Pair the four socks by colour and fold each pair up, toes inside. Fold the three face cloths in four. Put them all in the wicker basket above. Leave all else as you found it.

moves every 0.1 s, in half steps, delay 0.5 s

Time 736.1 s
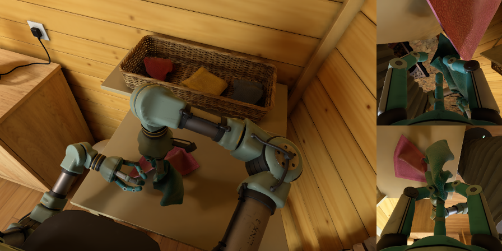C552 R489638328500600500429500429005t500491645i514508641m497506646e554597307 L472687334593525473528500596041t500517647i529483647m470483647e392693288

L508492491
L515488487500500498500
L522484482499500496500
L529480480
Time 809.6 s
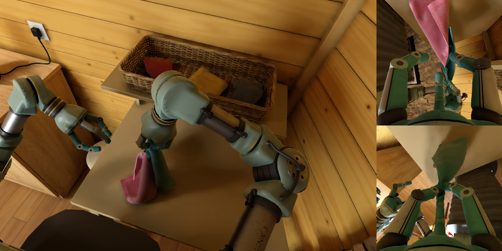C552 R484629338473595514512518402003t500498647i511509648m491508647e559602304 L444648350574564478512520597048t500532646i527484647m472484647e363656326

hold
hold
hold
hold
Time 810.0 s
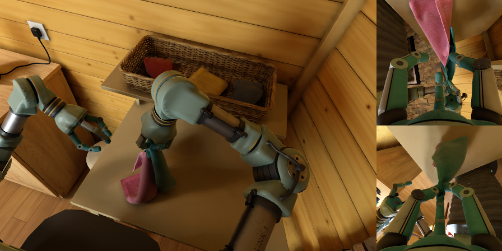C552 R484629338473595514512518402003t500498647i511509648m491508647e559602304 L444648350574564478512520597048t500532646i527484647m472484647e363656326

hold
hold
hold
hold
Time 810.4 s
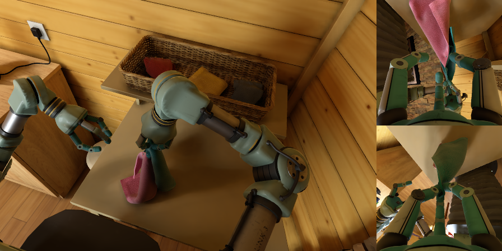C552 R484629338473595514512518402003t500498647i511509648m491508647e559602304 L444648350574564478512520597048t500532646i527484647m472484647e363656326

hold
hold
hold
hold
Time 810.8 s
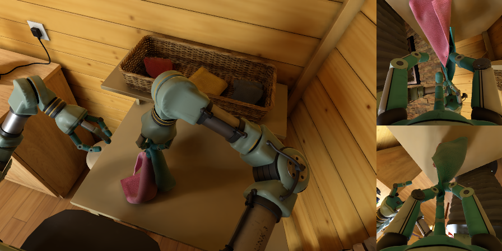C552 R484629338473595514512518402003t500498647i511509648m491508647e559602304 L444648350574564478512520597048t500532646i527484647m472484647e363656326

hold
hold
hold
hold
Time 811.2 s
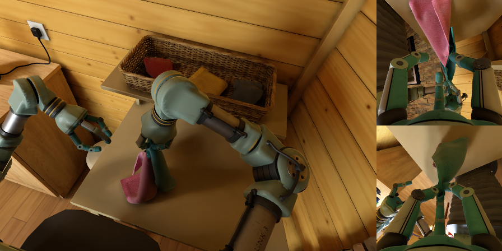C552 R484629338473595514512518402003t500498647i511509648m491508647e559602304 L444648350574564478512520597048t500532646i527484647m472484647e363656326

R502498498500502500500 L502502500500500498500t500496500i496502500m504502500
R506498501500504500500 L503508507501500494500
R509498506498506502500 L503518515503498488500t500496500i496503500m504502500e523536487
R510496508498510502500 L506526522503498484500t500496500i496503500m504503500e531548478
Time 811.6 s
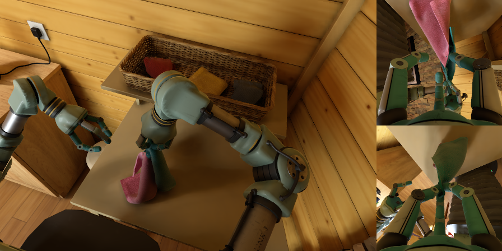C552 R484629338473595514512518402003t500498647i511509648m491508647e559602304 L444648350574564478512520597048t500532646i527484647m472484647e363656326

R512496513498512502500 L506534528505498478500t500496500i496502500m504503500e539558472
R513496515498516502500 L507540532505498477500t500500501i499500500m501500500e544560468
R517498516498518502500 L507546534505498475500t500492497i489506495m511506495
R517498518498518502500 L507546534507498475500t500498500i499501500m502501500
R517496518498518502500 L507546532507498475500t500492497i491505496m509505496
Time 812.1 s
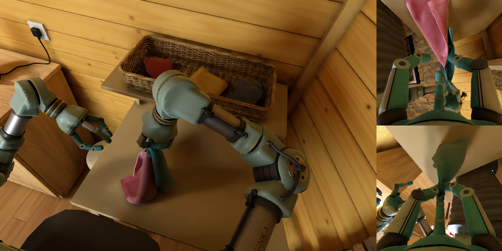C552 R485629339473595514509518402003t500498647i511509648m491508647e559602304 L444649352576561479512519597039t500528646i523487647m476486647e364659325

R517496518498518502500 L507542526507498477500t500503501i503498502m497498502
R515496516498516502500 L512538521507498479500t500502501i504498502m496498502
R514498513498514502500 L517534516506496481500
R510498508498510502500 L526532512506496483500
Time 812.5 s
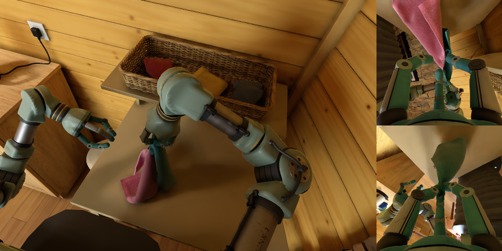C552 R487629342473595515500516401003t500498647i511509648m491508647e560601303 L446656357584551481514514598025t500522645i517490645m483490645e370668320

R509498506500508502500 L535534510506496483500
L541532507505496485500e572530479
R502496498500502500500 L546532506507496485500
L547530502507498487500
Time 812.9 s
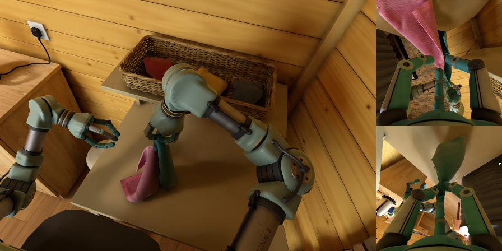C552 R490629345474595516491514401003t500498647i511509648m491508647e560601303 L447663362590540483514509599027t500523646i518490646m482489646e378676315

L543524501505498487500
L535518501504498491500
L525512499
L515506499503498497500
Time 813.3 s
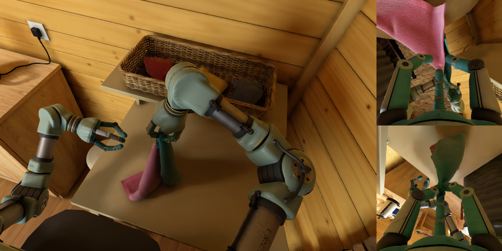C552 R491629346474595517486514402003t500498647i511509648m491508647e561601302 L453669364594531486513504599030t500523646i520489647m480489647e387682311

hold
hold
L500496498500500500500
R500498498
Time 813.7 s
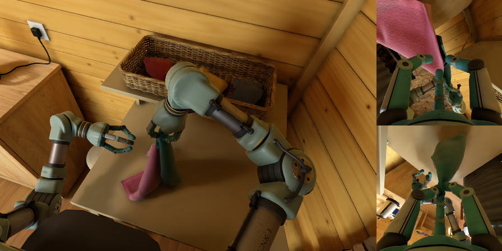C552 R491629346474595516486513402003t500498647i511509648m491508647e561600302 L459673365596525488512501599030t500523646i520489647m480489647e397685307

hold
hold
hold
L498496498
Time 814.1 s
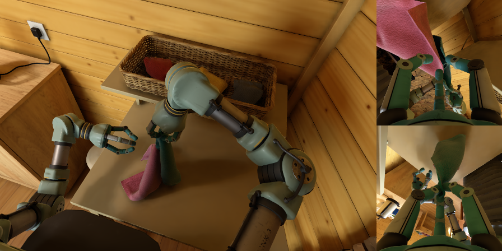C552 R491629346474595516487513402003t500498647i511509648m491508647e561600302 L461674365597524489511500599030t500523646i520489647m480489647e399686306

hold
hold
hold
hold
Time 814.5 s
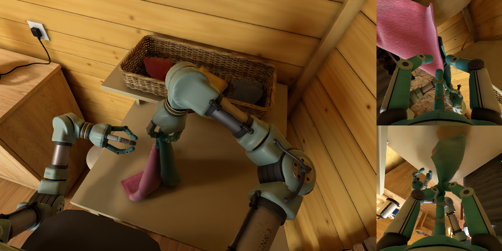C552 R491629346474595516487513402003t500498647i511509648m491508647e561600302 L461674365596524489511500599030t500523646i520489647m480489647e399686306

L498498498
hold
hold
hold
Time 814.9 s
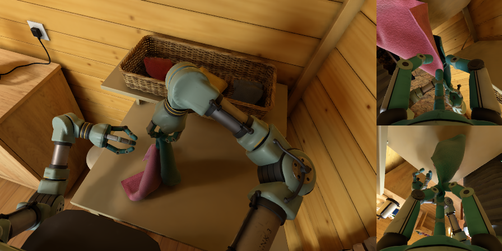C552 R491629346474595516487513402003t500498647i511509648m491508647e561600302 L461674365596524489512500599030t500523646i520489647m480489647e399686306

hold
hold
hold
hold
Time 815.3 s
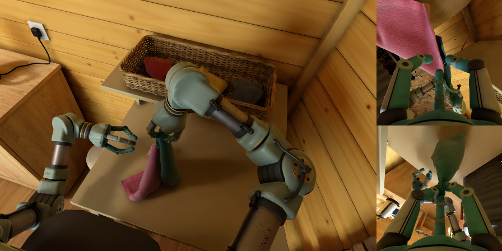C552 R491629346474595516487513402003t500498647i511509648m491508647e561600302 L461674365596524489512500599030t500523646i520489647m480489647e399686306

hold
hold
hold
hold
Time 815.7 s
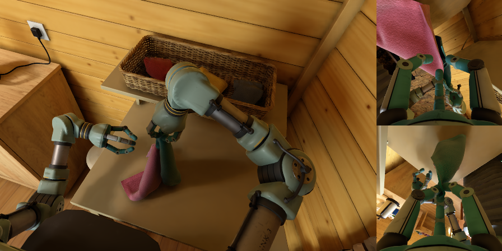C552 R491629346474595516487513402003t500498647i511509648m491508647e561600302 L460674365596524489511500599030t500523646i520489647m480489647e399686306

hold
hold
hold
hold
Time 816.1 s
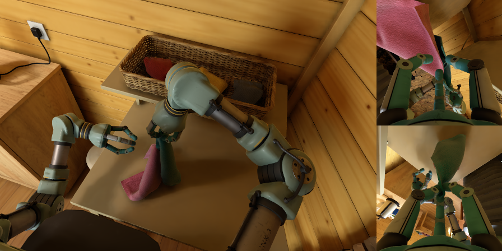C552 R491629346474595516487513402003t500498647i511509648m491508647e561600302 L460674365596524489511500599030t500523646i520489647m480489647e399686306

R499496496500500498500 L496496499
R499496496501498496500 L490494500
R499498496501494494500 L482492500
R498498498502488492500 L475490501
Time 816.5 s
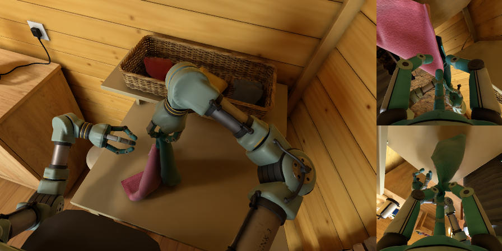C552 R491629346474595516487513402003t500498647i511509648m491508647e561600302 L460674365596524489511500599030t500523646i520489647m480489647e399686306

R498498498503484488500 L469488501
R498496498505482485500 L467488501
R499496496506478483500 L469488501
R499496496504476480500 L473490500
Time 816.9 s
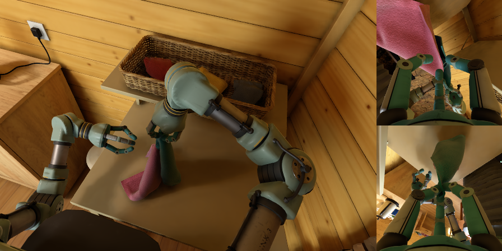C552 R491629346475595516487514402003t500498647i511509648m491508647e561600302 L460674365596524489512500599030t500523646i520489647m480489647e398686307

R501498496505472477500 L482492500
R501498496505470475500 L488494499
R499498496506468473500
R499498496506468473500
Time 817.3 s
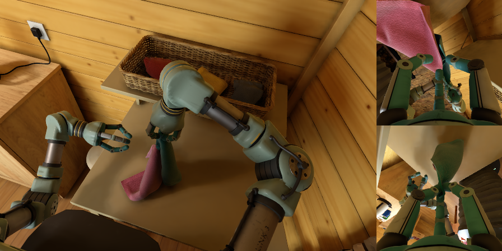C552 R491629346480597516497516401003t500498647i511509648m491508647e559598303 L455672366596524489511500599030t500523646i520489647m480489647e394685307

R499498494506466473500
R499498494508466473500e477496513
R499498494508464471500
R499498494508464471500
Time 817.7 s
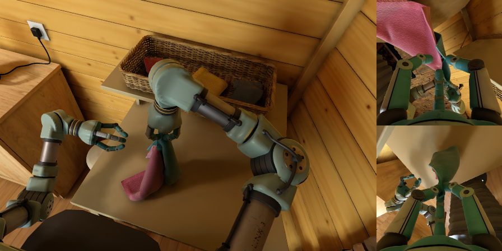C552 R491629346490598517515518403003t500498647i511509648m491508647e556595305 L452671366596524489511500599030t500523646i520489647m480489647e391684308

R499498494506464471500
R499498494506466473500
R499498494506468473500e483478504
R501498496506468473500
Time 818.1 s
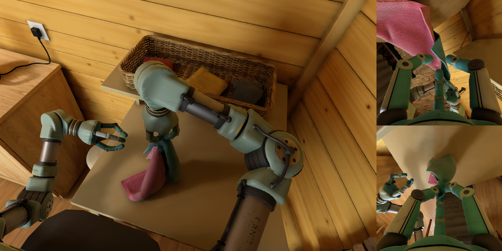C552 R491629346502598519536517408003t500498646i511509648m491508647e552592307 L451671366596524489512500599030t500523646i520489647m480489647e391684308

R501498494505470475500
R501498494505472477500e489484502
R501498494504474480500e490480500
R501498496506476483500
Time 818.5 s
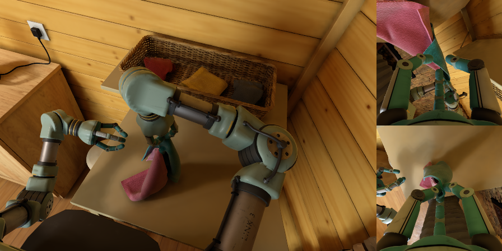C552 R491630345513596525556513418003t500498646i511510648m491508647e548590309 L451671366596524489512500599030t500523646i520489647m480489647e391684308

R501500494503480484500
R501498496503484486500
R501498496502488490500
hold
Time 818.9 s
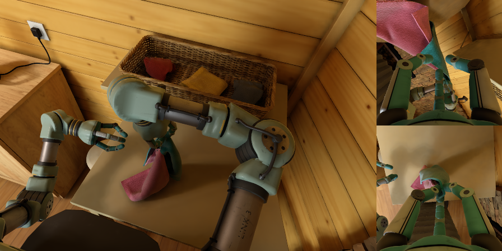C552 R492630345522593531571506429003t500498646i511510648m491508647e545586309 L451671366596524489512500599030t500523646i520489647m480489647e391684308

R501498496503496497500
hold
hold
R501496496500500500500
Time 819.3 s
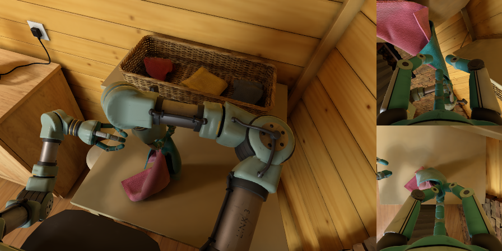C552 R492630345527590535578501438003t500498646i511510648m491508647e544584309 L451671366596524489511500599030t500523646i520489647m480489647e391684308

hold
hold
hold
hold
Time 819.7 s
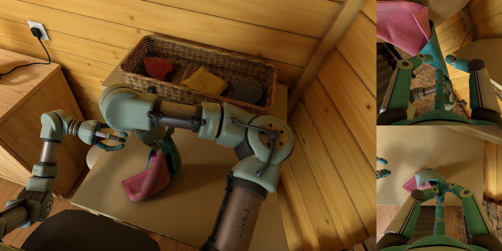C552 R492630345528589537580500440003t500498646i511510648m491508647e544583309 L451671366596524489512500599030t500523646i520489647m480489647e391684308

hold
hold
hold
hold
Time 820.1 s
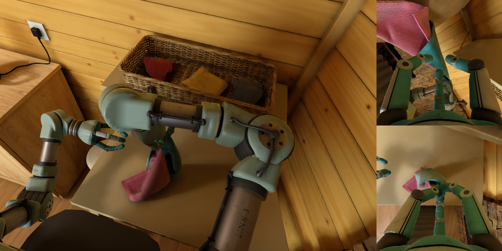C552 R492630345528589537580500440003t500498646i511510648m491508647e544583309 L451671366596524489512500599030t500523646i520489647m480489647e391684308

hold
hold
hold
hold
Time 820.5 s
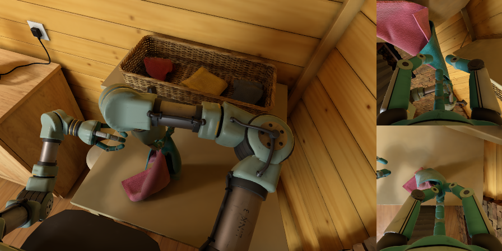C552 R492630345528589537580500440003t500498646i511510648m491508647e544583309 L451671366596524489512500599030t500523646i520489647m480489647e391684308

hold
Le472494504
Le447488507
Le429480507
Le428476509
